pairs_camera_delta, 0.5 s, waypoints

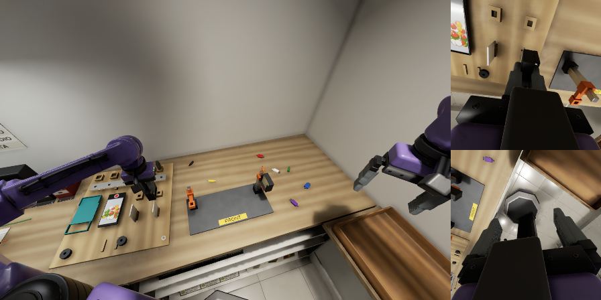R 363 102 368, 0 72 69, 84 38 -40, 94. L -291 147 617, -1 71 71, 97 -16 17, 18. Base. Camera 684, 0 -73 -69

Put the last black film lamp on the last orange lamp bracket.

R: position x=+0 y=+0 z=+0 | L: position x=+122 y=+3 z=-68 rotation rx=+1.0 ry=-2.2 rz=-1.8 grip=-18 | base forward=+0 left=+0 turn_left=+0.0
